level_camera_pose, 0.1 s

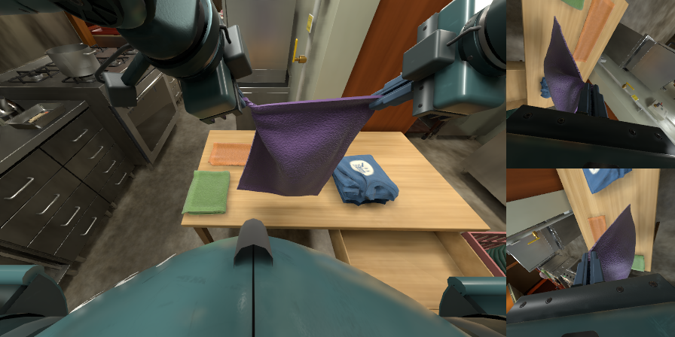R 210 135 268, -10 77 63, -10 63 -77, 3. L -26 134 268, 25 73 64, -20 -61 77, 3. Base. Head 0 49. Camera 1349, 0 75 66, 100 0 0
R552534317490577563490563423003 L493534317525573564480439577003 B500500500 E500500

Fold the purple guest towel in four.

R553534317490577563490563423003 L493534317524573564480439577000
